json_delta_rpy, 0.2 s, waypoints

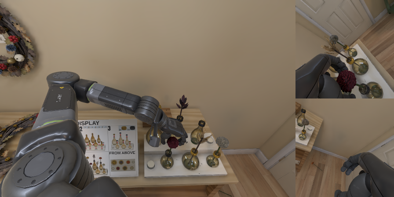R 346 -398 1266, 0 0 -100, 90 43 0, 43, tips 15 18 124, 24 76 126, 7 76 125, -10 40 66, -21 39 60. L 350 193 1030, 8 6 -99, -70 71 -1, 53, tips 15 -13 125, 24 -81 126, 6 -81 126, -10 -41 66, -22 -40 60. Base. Head 43 37. Camera 54 59 1495, 58 55 -60, 68 -73 0

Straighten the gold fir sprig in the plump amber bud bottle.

{"right": {"position": {"x": -0.2, "y": 0.4, "z": 0.2}, "rotation": {"roll": -0.1, "pitch": 0.1, "yaw": -0.1}, "grip": 0.44, "thumb": {"thumb_x": 0.1, "thumb_y": 0.6, "thumb_z": 0.1}, "index": {"index_x": -0.1, "index_y": -0.7, "index_z": 0.0}, "ring": {"ring_x": -0.1, "ring_y": 0.4, "ring_z": -0.2}, "little": {"little_x": -0.4, "little_y": 0.2, "little_z": -0.7}}, "left": {"position": {"x": 3.2, "y": -3.1, "z": 59.4}, "rotation": {"roll": 0.0, "pitch": -0.1, "yaw": 0.0}, "grip": 0.68, "thumb": {"thumb_x": 0.0, "thumb_y": 5.5, "thumb_z": 0.0}, "index": {"index_x": 0.0, "index_y": -6.9, "index_z": 0.0}, "middle": {"middle_x": 0.0, "middle_y": -5.4, "middle_z": 0.0}, "ring": {"ring_x": 0.0, "ring_y": 0.0, "ring_z": 0.1}, "little": {"little_x": 0.1, "little_y": 0.0, "little_z": 0.1}}, "base": {"forward": -0.4, "left": 0.3, "turn_left": 0.0}, "head": {"pan": -0.2, "tilt": 0.0}}
